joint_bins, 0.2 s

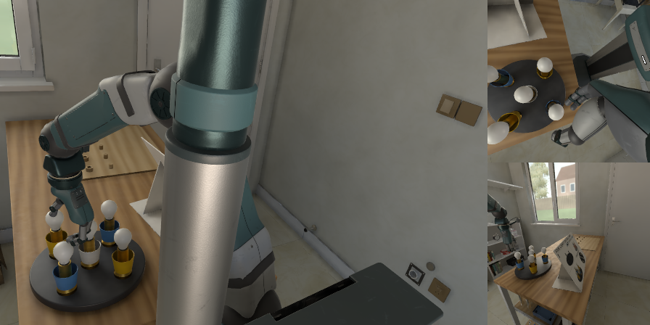R joints -22 20 105 55 170, 527 179 235, 51 32 -80, -68 -43 -60, 57, tips 15 11 124, 22 83 126, 4 82 125. Torso joints 614. Base. Camera -235 280 796, 71 -55 -44, -55 -82 14

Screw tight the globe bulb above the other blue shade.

127 108 132 144 129 151 128 128 128 128 128 128 128 128 128 128 128 128 128
